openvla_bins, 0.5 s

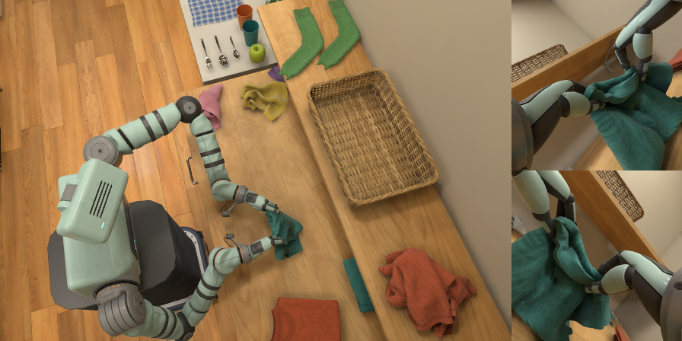R 81 238 1225, 72 6 69, 63 -46 -62, 2, tips 13 29 106, 18 45 106, 4 44 106. L 65 143 1265, 74 47 48, -58 10 81, 0, tips 23 -50 101, 17 -66 106, 3 -38 105. Base. Camera 2130, -4 -38 -93

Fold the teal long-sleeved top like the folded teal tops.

105 136 151 125 120 132 0 128 128 128 128 128 128 128 128 128 105 136 152 132 121 131 0 128 128 128 128 128 128 128 128 128 128 128 128
